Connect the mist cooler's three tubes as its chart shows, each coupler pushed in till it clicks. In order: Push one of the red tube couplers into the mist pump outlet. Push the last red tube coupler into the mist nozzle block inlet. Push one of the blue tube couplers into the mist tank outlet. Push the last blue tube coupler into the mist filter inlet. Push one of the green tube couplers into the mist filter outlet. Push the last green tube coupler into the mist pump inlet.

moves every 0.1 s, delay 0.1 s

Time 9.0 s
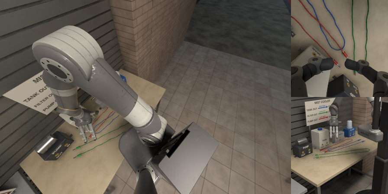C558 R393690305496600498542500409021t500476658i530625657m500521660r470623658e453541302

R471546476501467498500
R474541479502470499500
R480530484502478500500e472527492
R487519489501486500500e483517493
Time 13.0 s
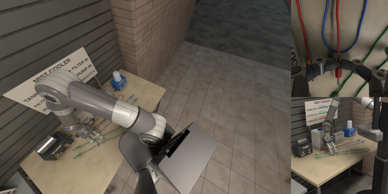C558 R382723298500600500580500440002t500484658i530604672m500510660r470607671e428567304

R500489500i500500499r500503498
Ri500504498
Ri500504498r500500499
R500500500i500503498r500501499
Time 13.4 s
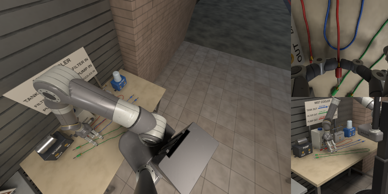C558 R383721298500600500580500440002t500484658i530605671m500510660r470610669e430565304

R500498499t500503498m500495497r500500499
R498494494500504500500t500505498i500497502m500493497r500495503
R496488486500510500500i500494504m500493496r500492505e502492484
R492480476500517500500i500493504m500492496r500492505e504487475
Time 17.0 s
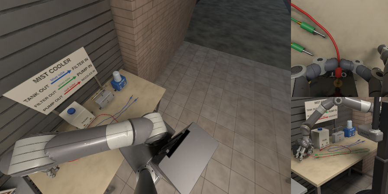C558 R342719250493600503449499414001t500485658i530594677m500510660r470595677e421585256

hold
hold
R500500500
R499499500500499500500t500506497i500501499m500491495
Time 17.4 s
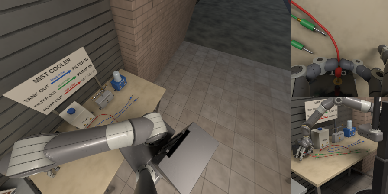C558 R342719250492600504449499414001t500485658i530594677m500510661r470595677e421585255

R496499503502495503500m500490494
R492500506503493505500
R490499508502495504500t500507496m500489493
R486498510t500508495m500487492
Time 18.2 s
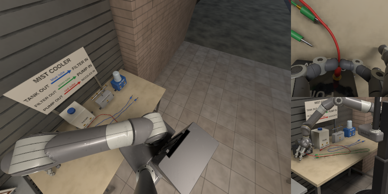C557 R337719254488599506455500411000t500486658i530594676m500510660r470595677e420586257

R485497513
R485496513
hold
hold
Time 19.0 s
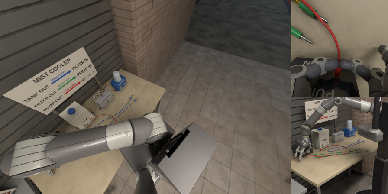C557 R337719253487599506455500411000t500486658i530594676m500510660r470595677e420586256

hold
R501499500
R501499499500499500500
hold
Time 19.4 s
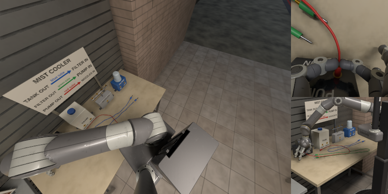C558 R338719252487599506455500410000t500486658i530594676m500509660r470595677e421586255

R502499499t500513492
R504499497t500508494i500508496m500487491r500508496
R507499495t500498498i500517491m500501497r500517491
R512498493t500491500i500523487m500511500r500521488
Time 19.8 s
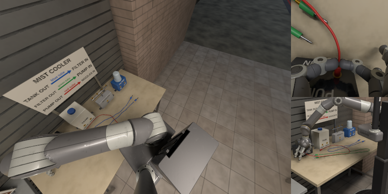C558 R338719252487599506456500410000t500486658i530598674m500509660r470599675e421586255

R515495492499500499500t500490500i500517489m500513501r500518488
R513487493499500498500i500514489r500512491
R514480494499500497500t500496500i500505496
R521477498498499496500i500504497m500501500r500505496
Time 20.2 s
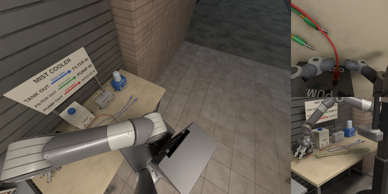C558 R344715249489599505456499410020t500477658i530618663m500521660r470619662e423581254

R528478506498499496500i500505496r500505496
R535483519499498497500i500504496
R541488530500497498500i500503497
R543491539500497498500e516470522
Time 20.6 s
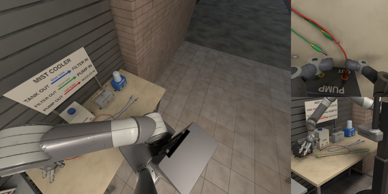C557 R357707254492600503458499409022t500476657i530623658m500521660r470624658e429568258

R541493544499497498500e514474526
R537496549499497498500
R533499552500497498500
R532501553500497497500
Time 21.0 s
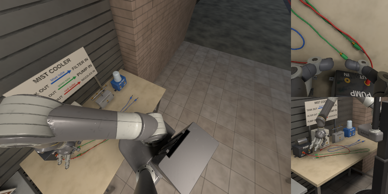C558 R375704274494600502463499407022t500476658i530624657m500521660r470625657e435555270

R531500552500496497500
R531500552499496498500
R531500552499497498500
R529500554500497498500
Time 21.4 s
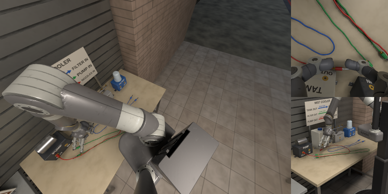C558 R390704300497600500469499405022t500476658i530624657m500521660r470625657e440549291

R525501555500496498500e509498534
R517504557500497499500e506503535
R509506559500497499500e502508536
R501507556500497498500
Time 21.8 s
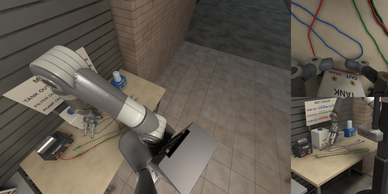C558 R398705323498600500474499403022t500476658i530624657m500521660r470625657e443549304

R496507549
R496505537500499499500
R497503525
R499502512
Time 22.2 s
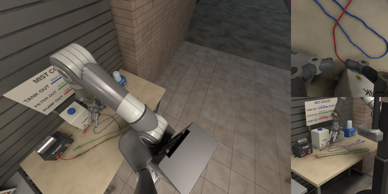C558 R397708342501600499477499403022t500476658i530624657m500521660r470625657e443555317

R500500503501500500500
hold
hold
R500509500
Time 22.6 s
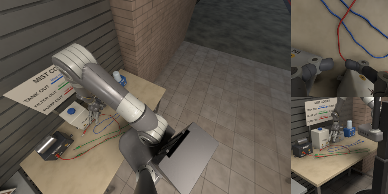C558 R397708344501600499477500403022t500476658i530624657m500521660r470625657e443556319

R499520500
R499531499500500501500
R499537499501499501500
R500535499
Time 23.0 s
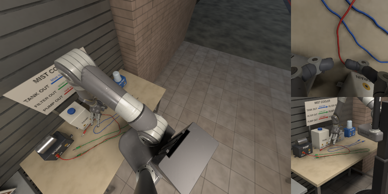C558 R397721344500600500478500403022t500476658i530624657m500521660r470625657e437564322

R500529499
R500520499
R501512500
R500505500
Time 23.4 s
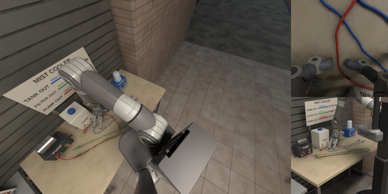C558 R397730343500600500478500402021t500476657i530624657m500521660r470626656e433571323

R501504500t500504501m500496501
Rm500496501
Rt500504501m500496501
Rt500503501m500496501
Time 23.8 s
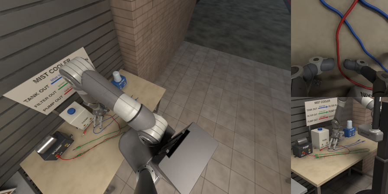C558 R396730344500600500478500402015t500479657i530624657m500518659r470626655e433571324

Rt500503501m500496501
Rm500496501
Rt500503501m500496501
Rt500503501m500496501
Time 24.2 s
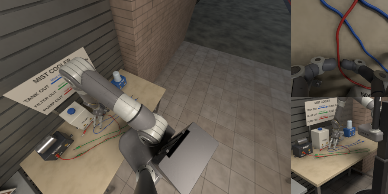C558 R396730344500600500478500402008t500482657i530624657m500513659r470626655e433571324

Rt500504501m500496501
Rm500496501
Rt500504500m500496500
Rt500504500m500496500
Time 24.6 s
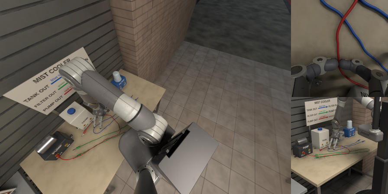C558 R396730344500600500478500402000t500486657i530624657m500508660r470626655e433571324

Rm500496501
Rt500499500m500499500
Rt500502499i500498502m500496498r500496504
Rt500504498i500493506m500493496r500493506
Rt500505498i500493506m500492496
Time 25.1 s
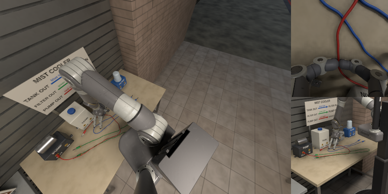C557 R396730344500600500478500402000t500486657i530624658m500507659r470626656e433571324

R501503500i500492506r500492507
R501501500i500492506
R501500500i500492506
R501499501i500492506r500493506
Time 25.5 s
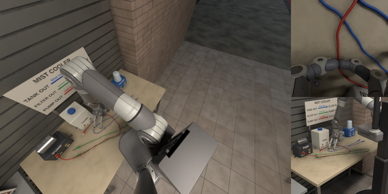C558 R396730343499600499478499402000t500486658i530617663m500507660r470623658e434571325

R501497501i500492506r500493506
R502495502i500492505r500492506
R507489505501497500500i500492505r500492506
R513485510501493500500i500492505r500492506
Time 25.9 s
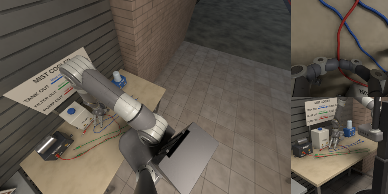C558 R397728344500600499478499402000t500486658i530610668m500507660r470617664e435570325

R520487517501492500500i500492505r500492505
R526493522500492500500i500492505r500492505e516491514
R531498527500491500500i500493504r500492505e518495519
R533499529500491499500i500496502r500492504e522497524
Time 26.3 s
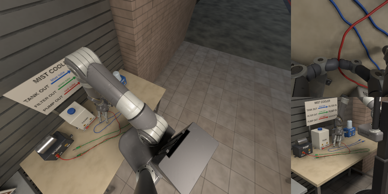C558 R409723354499600500493500400000t500486658i530600674m500507660r470606671e444564331

R534499530500491499500e524497526
R535500529500491500500i500499500r500495502e524498525
R535501529500492500500i500498500r500495502
R535501528500492500500i500498501r500495502
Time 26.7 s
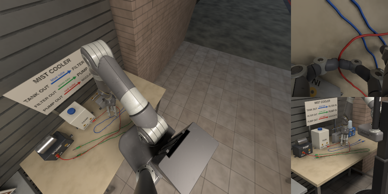C558 R424723367500600500507500400000t500486658i530597675m500507660r470598675e455563343

R538500522500492500500i500498501
R540500515500493500500
R541500507500495500500
R541501499500497500500
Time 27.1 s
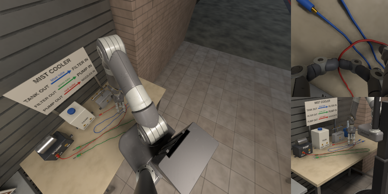C558 R439724374500600500517500401000t500486658i530595676m500507660r470595676e464562349

R540501492501498500500
R539501486
R537501483500500499500
R535501484
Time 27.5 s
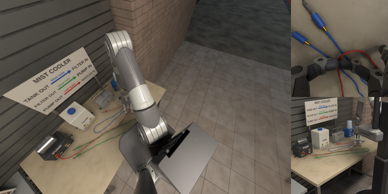C558 R457724369499600501519501402000t500486658i530595676m500507660r470595676e472559351

R528501487
R520501490
R510500495
hold
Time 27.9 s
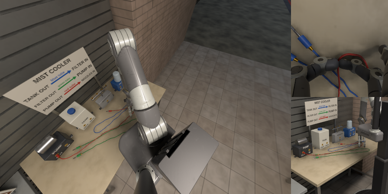C558 R468724364500600500519500402000t500486658i530595676m500507660r470595676e476557352

hold
hold
R500503500t500503498i500502499m500494496r500503499
R500505500t500498499i500514492m500502498r500513493
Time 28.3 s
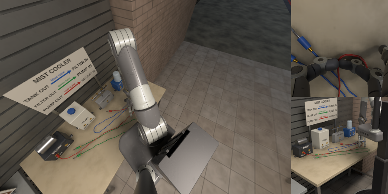C558 R468725364500600500519500402000t500486658i530595676m500507660r470595676e476558352

R500504500t500492500i500522487m500511500r500521488
R500500499t500490500i500521486m500514500r500526483
R500491499t500491501i500516489m500513501
R499482500t500495501i500510492m500506501
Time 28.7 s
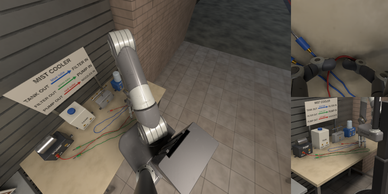C558 R468724364500600500519500402018t500478658i530619662m500520660r470622660e476557351

R494477499500499500500t500498500i500506495
R486477497
R472483494499499500500
R458490492499499500500e480496484
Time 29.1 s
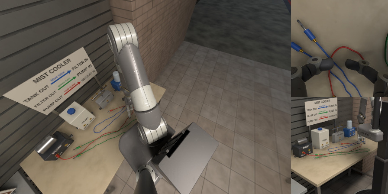C558 R464715363500600500520500402022t500476657i530624657m500522660r470624658e479551346

R448494491500498500500
R442494489500497500500
R441493488500498500500
R441492489500498500500
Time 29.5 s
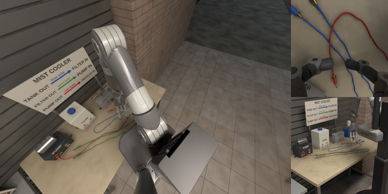C558 R437712358500600500523500403022t500476657i530624657m500522660r470624658e465550337

R444493489500498500500
R451494490500498501500
R463496493500498501500
R476497496
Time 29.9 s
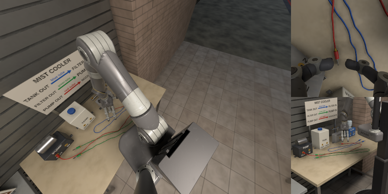C558 R417709354500600500526500403022t500476657i530624657m500522660r470624658e458552333

R488498498
hold
hold
hold
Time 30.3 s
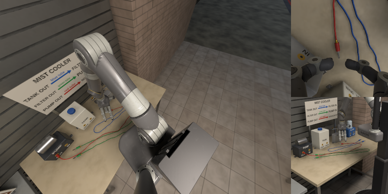C558 R412708353500600500526500403022t500476657i530624657m500522660r470624658e455553331

R503509502500497500500
R507519505500493500500
R512530508500489500500
R513536509500488500500
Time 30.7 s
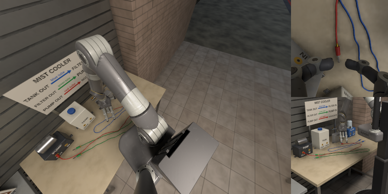C558 R414714355500600500533500406022t500476657i530624657m500522660r470624658e454556334

R510535506500491500500
R504529503e487521508
R501520501501499501500e489515503
R501513500e493510501
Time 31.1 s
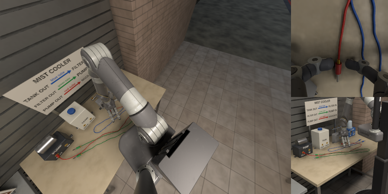C558 R418730357500600500544500410022t500476657i530624657m500522660r470624658e449568341

R501506500500500500500e496505500
R501504500t500505501m500496501
hold
Rm500496501
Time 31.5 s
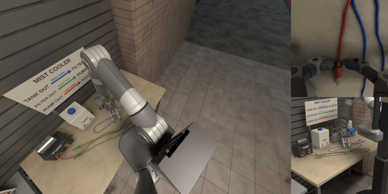C558 R418730357500600500544500410016t500479657i530624657m500519659r470624658e448568341

Rt500503501m500496501
Rt500502501m500496501
Rt500502501m500496501
Rt500503501m500496501
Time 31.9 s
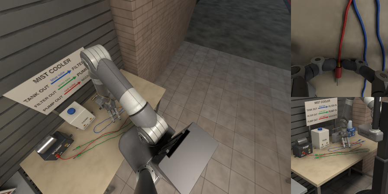C558 R418730357500600500544500410009t500482657i530624657m500515659r470624658e448568341

Rt500503501m500496501
Rt500503501m500496501
Rt500499500m500500501
Rt500500499i500497502m500498499r500499500
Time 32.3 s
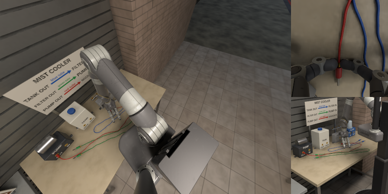C557 R418730357500600500544500410003t500484657i530624657m500511659r470624658e448568341

Rt500502499i500493506m500496498r500496504
Rt500503499i500492506m500495498r500492507
R500502500t500504499i500492506m500495498r500490508
R500501500i500492506m500495498
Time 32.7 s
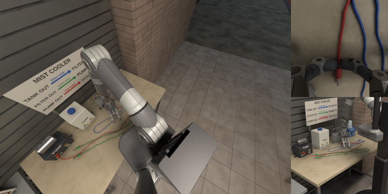C557 R418730357500600499544499410002t500484656i530620661m500510658r470620661e448569342

R500500501i500492506m500495498r500491507
R499498501i500492506m500494498r500491507
R499496501t500504499i500492506r500491507
R500494501i500492505r500491506
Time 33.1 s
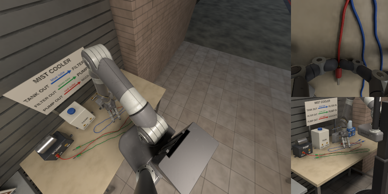C558 R418729357501600499544498410001t500484657i530615664m500510659r470616665e449568342

R500490501i500492505m500494497
R500486501i500492505
R500483500t500502500i500492505m500497499r500495503
R500483500r500497502
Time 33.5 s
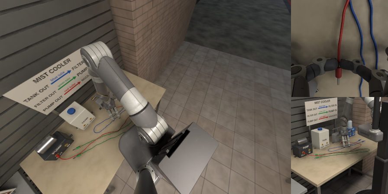C558 R418724357500600500544500410001t500485657i530604671m500510659r470607670e452563340

R500489500i500499501r500499501
Ri500502499r500501499
Ri500504498r500503498
hold
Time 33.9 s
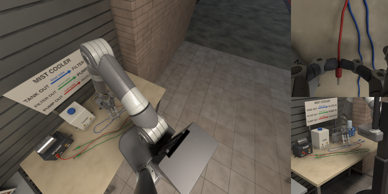C558 R418721357500600500544500410002t500485658i530605671m500510660r470607670e453561339

hold
R502500500500505500500
R504500501500510500500i500502499
R507499502500517500500t500503499i500501499m500496498
R510498503500523501500t500503498i500499500r500499500
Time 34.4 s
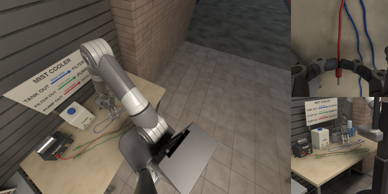C558 R419721357500600500533500406002t500485658i530607671m500510660r470608670e453560338

R511498503500527501500t500504498i500497502m500494497r500498501
R512498503500530500500i500493503r500495503
R512498503500531500500t500505498i500493504m500493496r500493504
R512498503500530500500i500494503m500492496
